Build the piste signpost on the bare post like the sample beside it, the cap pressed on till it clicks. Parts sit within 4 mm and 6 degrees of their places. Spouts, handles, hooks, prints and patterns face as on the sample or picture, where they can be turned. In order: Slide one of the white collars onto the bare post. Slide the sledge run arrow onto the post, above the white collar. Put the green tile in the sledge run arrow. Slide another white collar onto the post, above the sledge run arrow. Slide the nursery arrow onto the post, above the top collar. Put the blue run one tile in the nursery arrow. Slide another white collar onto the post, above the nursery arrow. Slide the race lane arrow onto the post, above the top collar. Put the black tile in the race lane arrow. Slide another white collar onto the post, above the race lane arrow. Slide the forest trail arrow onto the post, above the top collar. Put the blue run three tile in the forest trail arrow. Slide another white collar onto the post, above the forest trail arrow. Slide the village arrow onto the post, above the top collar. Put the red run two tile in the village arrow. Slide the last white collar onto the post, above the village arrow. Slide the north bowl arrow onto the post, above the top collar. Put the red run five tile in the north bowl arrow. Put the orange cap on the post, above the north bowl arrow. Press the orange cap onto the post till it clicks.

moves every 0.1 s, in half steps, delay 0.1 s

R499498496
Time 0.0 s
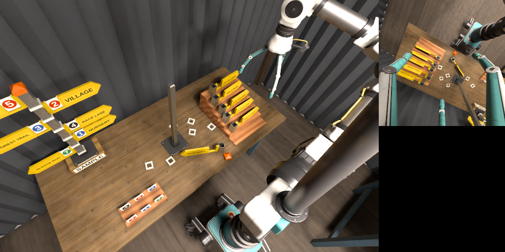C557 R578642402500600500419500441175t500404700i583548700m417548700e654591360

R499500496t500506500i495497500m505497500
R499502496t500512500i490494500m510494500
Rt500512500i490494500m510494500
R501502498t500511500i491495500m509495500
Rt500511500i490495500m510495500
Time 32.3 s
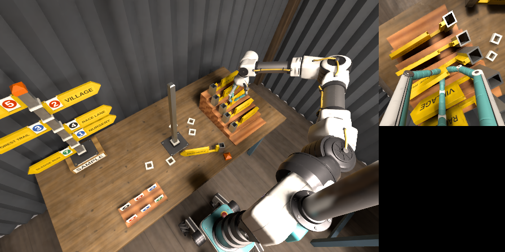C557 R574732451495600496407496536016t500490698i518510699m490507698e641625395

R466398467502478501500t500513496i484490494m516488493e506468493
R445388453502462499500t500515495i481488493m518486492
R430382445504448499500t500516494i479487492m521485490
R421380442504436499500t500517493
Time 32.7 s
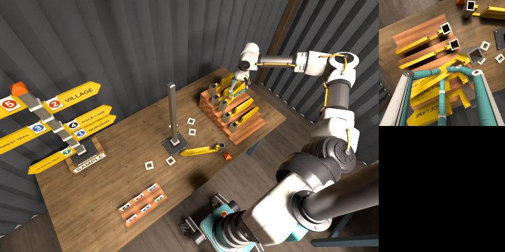C557 R567716445495600497402496520015t500490698i517510699m490506698e642620394

R416380443504430499500i480488492
R413380446504424499500e458450509
R410380450504422499500
R408380451502420499500
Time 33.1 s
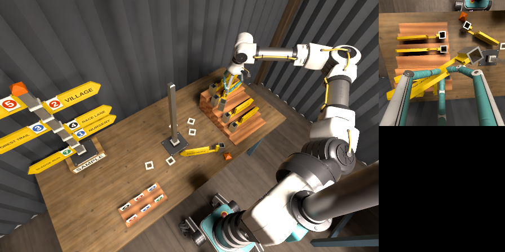C557 R554698438497600498402496481015t500491698i517510699m490507698e637612395

R407380453502420499500
R407380455502420499500
R404382456502420499500t500516494m520484490e426450506
R402382456502418499500e420446503
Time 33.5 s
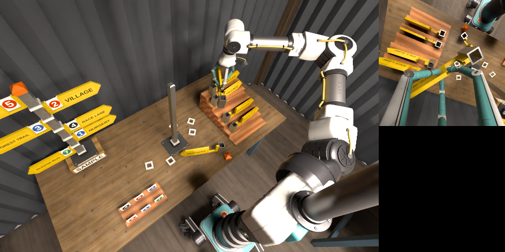C557 R540680431498600498419498442015t500490698i517510699m490506698e626604397

R402382456502418499500e413446500
R402384456502416499500e414450497
R400386455502416499500e408456495
R399388453502416499500e403456491
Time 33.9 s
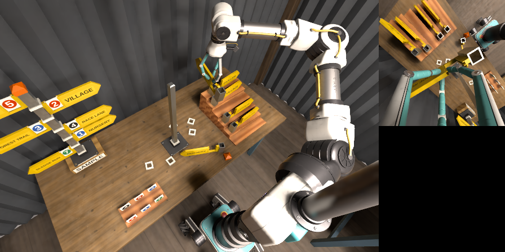C557 R525662425500600499452499412015t500490698i517510699m490506698e612596396

R398390450502416499500e400458486
R397392446501414498500e397460481
R398396442501414498500e392462476
R397400438501412498500e390464471
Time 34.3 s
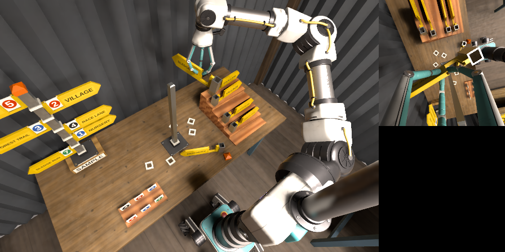C557 R509646418501600500496500400015t500490698i517510699m490506698e595589394

R396404433501412498500i481487491e387468466
R394408427501412496500e385474459
R394414420501412496500e384464447
R393424414501412496500e385460435
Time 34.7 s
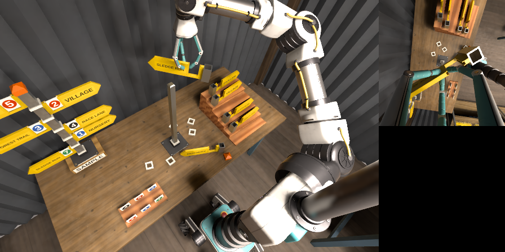C557 R492632407502600501542500409015t500490698i517510698m490506698e577583387

R393430408501412496500e387464429
R397440400501414498500e389474429
R399454393499420498500e393488430
R409470395499432498500e404496436
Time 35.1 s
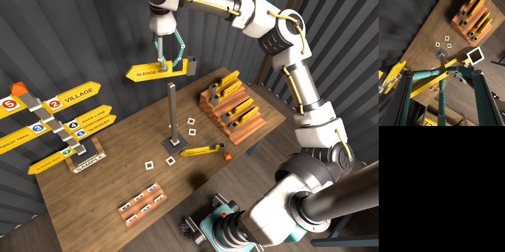C557 R476622393503600502579499438015t500490698i517509698m490506698e560578376

R421488403501446498500e418502446
R441502421501462498500e440508460
R461514445501478498500t499516494i481487492m520483490e465512478
R480516467501488498500
